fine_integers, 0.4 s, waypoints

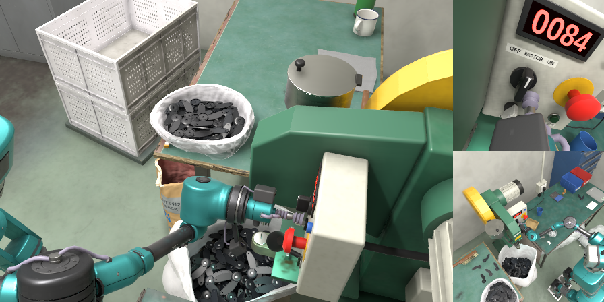R 649 105 1049, 100 0 0, 0 -82 57, 40. Camera 623 -314 1644, -17 66 -73, 97 26 0
64908,10531,104950,18714,5905,18746,4000

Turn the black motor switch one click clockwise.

61614,9977,105245,18713,5909,18745,4000
